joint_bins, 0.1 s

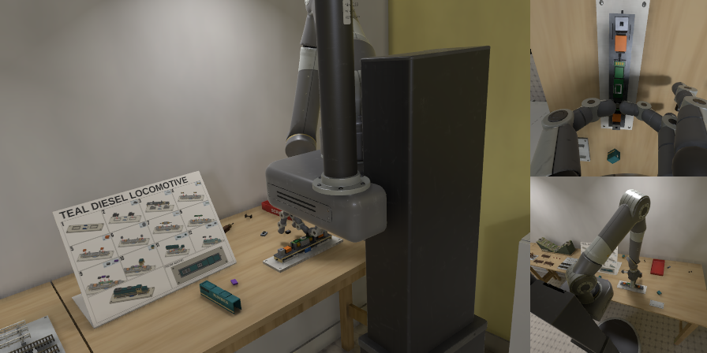R joints 35 49 16 130 -79 16 42, 402 -121 55, -2 0 -100, 100 8 -3, 5, tips 0 -17 158, 30 97 176, 0 11 160, -30 98 175. Torso joints 963. Base. Camera -531 580 596, 82 -50 -29, -54 -84 -9

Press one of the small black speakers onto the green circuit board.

126 129 126 128 126 126 131 0 128 128 128 128 128 128 128 128 128 128 128 128 128 128 128 128
